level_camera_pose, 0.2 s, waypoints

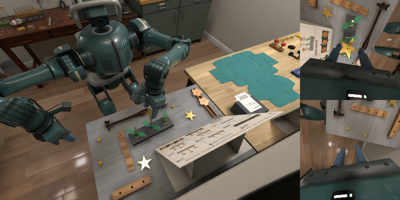R -315 502 222, 13 98 13, 75 -1 -67, 30. L -11 510 335, -12 99 -7, -46 1 89, 54. Base. Camera 694, -2 79 61, 100 2 0
R421625306513598513575499433030 L497628334488599493454501589054 B500500500

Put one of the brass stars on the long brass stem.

L497629334488599493454501589044
